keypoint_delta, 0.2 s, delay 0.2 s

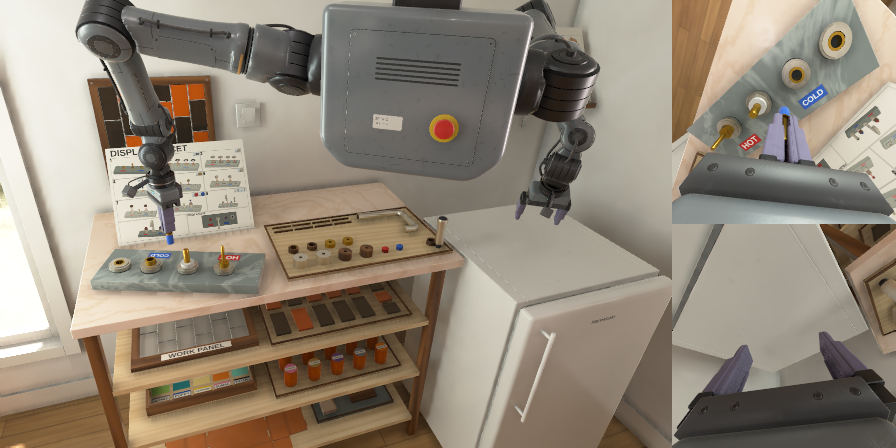R 594 578 1144, 11 88 46, -97 0 23, 94. L -427 615 1076, 0 100 0, -65 0 76, 8. Base. Camera 766, 2 48 88, 100 -4 0

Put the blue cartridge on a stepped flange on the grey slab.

R500500500 L463516486504500494495500508 B500500500
